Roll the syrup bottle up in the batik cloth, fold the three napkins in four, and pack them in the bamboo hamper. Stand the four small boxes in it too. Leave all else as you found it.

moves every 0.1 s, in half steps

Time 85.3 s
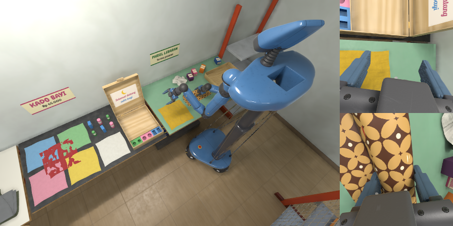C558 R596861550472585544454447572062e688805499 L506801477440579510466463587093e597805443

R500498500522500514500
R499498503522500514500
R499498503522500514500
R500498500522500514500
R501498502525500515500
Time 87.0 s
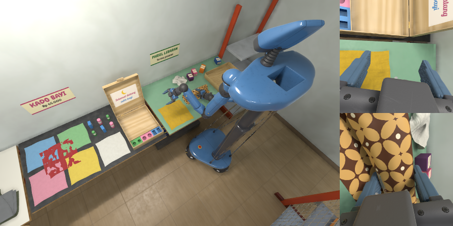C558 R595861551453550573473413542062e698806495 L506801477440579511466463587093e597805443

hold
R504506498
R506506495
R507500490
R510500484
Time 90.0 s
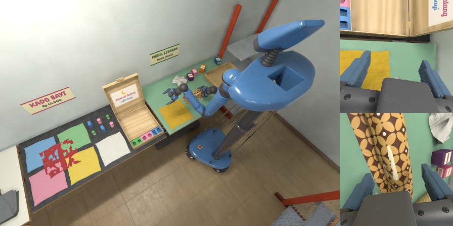C558 R602850540467579551458439567092e700806495 L506801477439579511466463587093e597805443

R487488519474500481500
R487492519474500481500
R489496519472500482500
R490500516472500482500
R490506516472500482500
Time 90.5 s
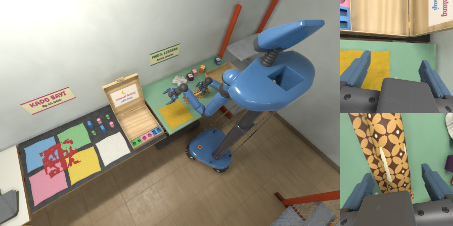C558 R599848546484595525449470580092e684804501 L506801477439579511466463587093e597805443

R490510516474500481500
R491512513474500481500
R494514507472500482500
R499516503474502483500
R501520502484500490500
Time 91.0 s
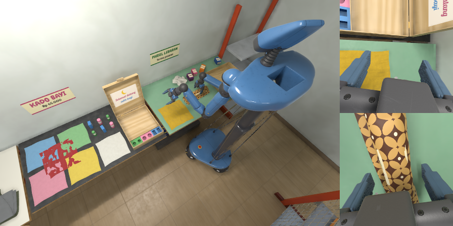C558 R597852548500600501447499585092e669799511 L506801477440579510466463587093e597805443

R500526500
R502534499
R502536499
R500530500
R500522500
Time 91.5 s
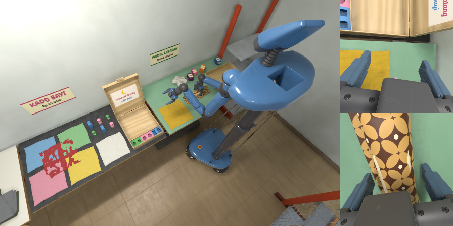C558 R597861548500600500446500584092e668798512 L506801477439579511466463587093e597805443

R500512500
hold
hold
R500498500500500500495
hold
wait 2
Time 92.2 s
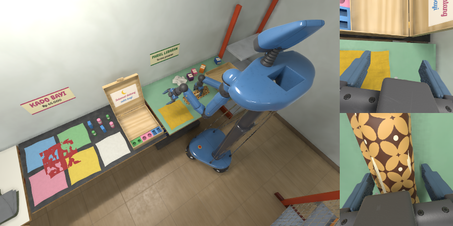C558 R597862548500600500446500584091e668798512 L506801477439579511466463587093e597805443

hold
R500500500500500500495
hold
R502500499500500500495
hold
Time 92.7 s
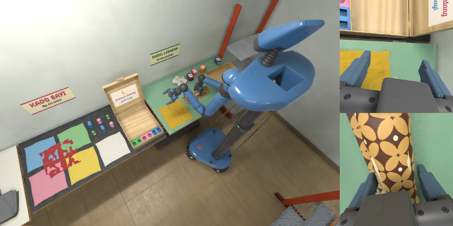C558 R597862548500600500446500584077e668798512 L506801477439579511466463587093e597805443

R500498500500500500495
hold
R500500500500500500495
hold
R500500500500500500495
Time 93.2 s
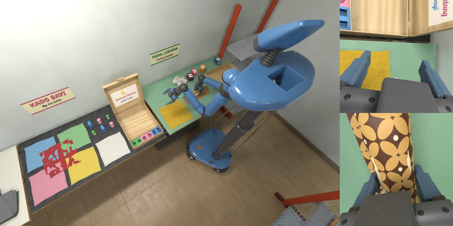C558 R597862548500600500446500584067e668798512 L506801477440579510466463587093e597805443

hold
R500498500500500500495
hold
R500498500500500500495
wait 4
R500498500504500503500
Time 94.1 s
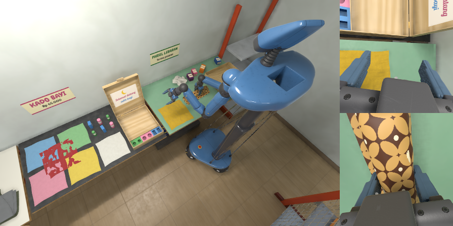C558 R597862548500600500446500584062e668798512 L506801477440579510466463587093e597805443

R500496500509502505500
R500494500515502508500
R498494501519500511500
R498492501520500515500
R499492503522500514500
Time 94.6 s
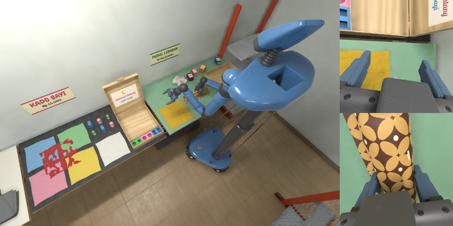C558 R597861548490598515448482583062e675801507 L506801477440579510466463587093e597805443

R498494501522498514500
R498492501522500514500
R500492500523500516500
R499494503523500516500
R499496503522500514500
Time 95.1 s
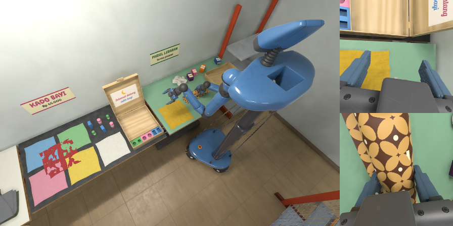C558 R597861549478591535452458577062e684804501 L506801477440579510466463587093e597805443

R498494501522500514500
R500496500522500514500
R500496500522500514500
R500496500523500516500
R499496503523500516500
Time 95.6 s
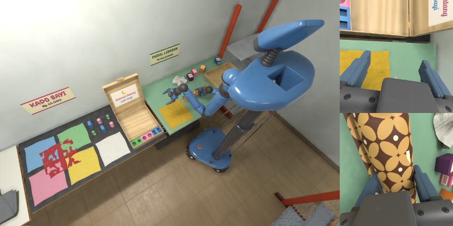C558 R596861549468579551458439567062e692806497 L506801477440579510466463587093e597805443

R499498503522500514500
R501498502522500514500
R500498500524500513500
R500498500524500513500
R500498500522500514500
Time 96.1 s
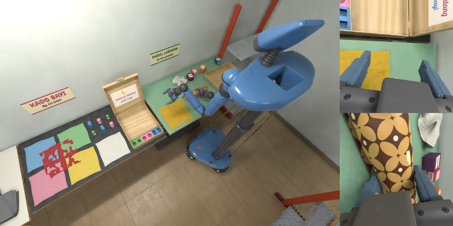C558 R596861550458560568468420551062e697806495 L506801477440579510466463587093e597805443

R501500502519500513500
R499500503515500508500
R500500500510500507500
R500500500
R500500500503500501500
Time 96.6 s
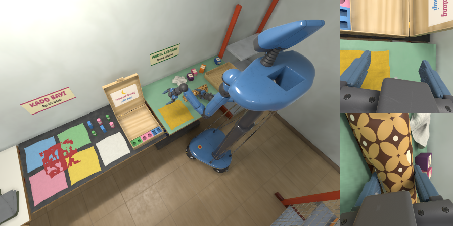C558 R596861550454550573473414543062e698806495 L506801477439579511466463587093e597805443

hold
hold
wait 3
R501500502500500500510
R501500502500498500504
hold
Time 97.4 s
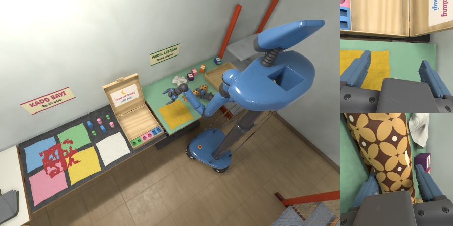C558 R596860550453550573473413542071e698806495 L506801477439579511466463587093e597805443

R502506499500500500500
hold
hold
R504502498
R506500493
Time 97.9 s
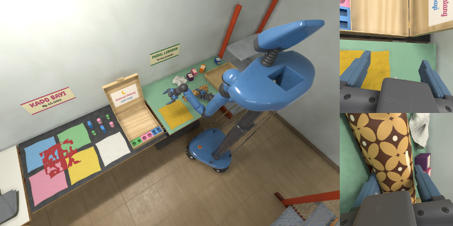C558 R596861550453550573473413542066e698806495 L506801477440579510466463587093e597805443

R510500489
R512498483
R514498478
R516498477
R514498478
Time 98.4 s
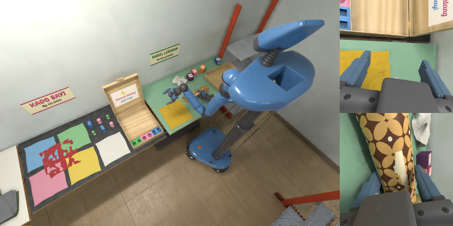C558 R600861545454550573473413542066e702806494 L506801477439579510466463587093e597805443

R514496478
R514494478
R516492477
R511490481
hold
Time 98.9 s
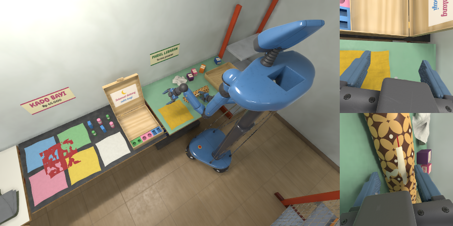C558 R603859540454550573473413542066e707806494 L506801477439579510466463587093e597805443

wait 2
R500500500
hold
R502498499 L501500502
R503488496496500497500 L508504512499500498500
R505478496493500494496 L517510527499500494495
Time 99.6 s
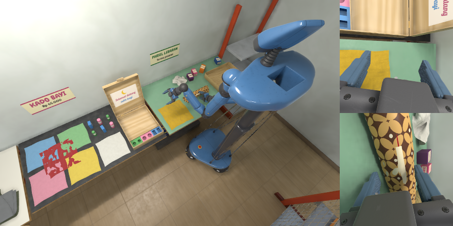C558 R603858539454551573473414543066e707806494 L506802478440579510466463587093e597805443

R504466494488500493500 L528516545499498489500
R504458494483502488494 L536522558499498487491
R504456498478502486500 L540526567498498486500
R502458504478500486500 L543528573499498483495
R501460513477500484500 L544528574499498483500
